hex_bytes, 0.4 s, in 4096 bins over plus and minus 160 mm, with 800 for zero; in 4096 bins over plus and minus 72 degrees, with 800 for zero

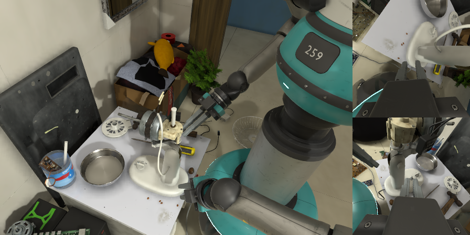R 59 566 519, -70 60 -39, -57 -14 81, 8. L 59 645 350, -33 82 46, -21 -54 81, 20. Camera 752, 4 70 72, 100 -6 0

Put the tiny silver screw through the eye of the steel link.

98C6D383096B8E1802FFF800800800800800800C10
